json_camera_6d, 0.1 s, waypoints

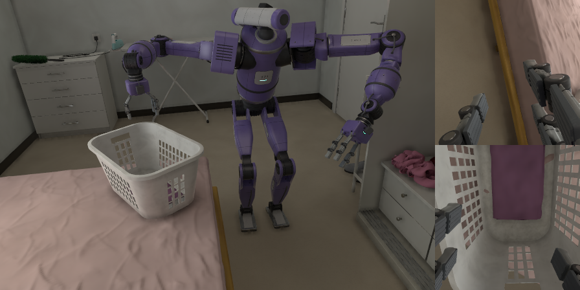R -348 -143 1540, 8 89 44, -90 25 -35, 110. L 491 56 1338, -58 82 -7, -76 -56 -33, 50. Camera 1375, -7 -90 -43
{"right": {"position": [-0.348, -0.143, 1.540], "rotation": [0.425, 0.370, -0.826, -0.902, 0.251, -0.351], "gripper": 0.110}, "left": {"position": [0.491, 0.056, 1.338], "rotation": [0.311, 0.141, -0.940, -0.757, -0.562, -0.335], "gripper": 0.050}}

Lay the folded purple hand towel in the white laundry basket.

{"done": true}
